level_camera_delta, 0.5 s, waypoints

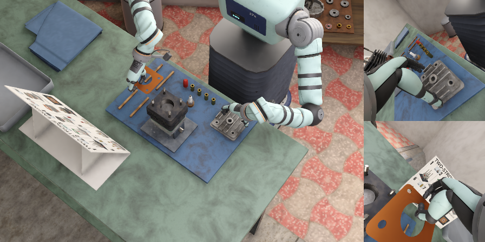R -180 1457 946, 0 100 0, -62 0 -78, 7, tips 14 25 91, 15 51 92, 5 37 58. L 174 1632 913, 0 100 0, 78 0 -62, 81, tips 13 8 104, 17 -86 105, 3 -86 105. Base. Camera 1719, -2 87 48, 100 2 0

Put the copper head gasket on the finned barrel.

R540503470499500500493t501502498i500496499m500500500 L500500500t500500500i500499500m500500500 B500500500
